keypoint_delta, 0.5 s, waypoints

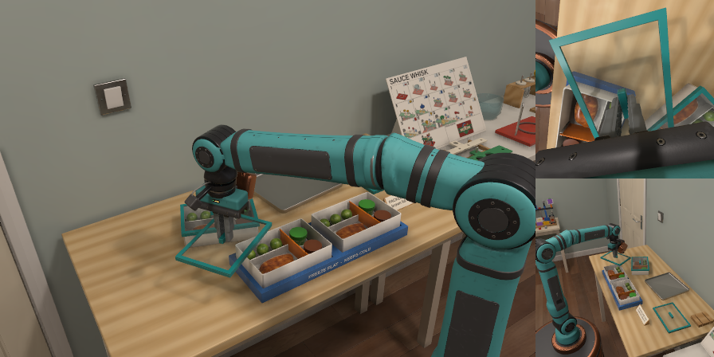R -127 685 911, -1 100 0, -90 -1 44, 11. Base. Camera 812, -2 51 86, 100 4 0

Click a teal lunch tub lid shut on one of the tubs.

R630504527484500499518501505 B500500500
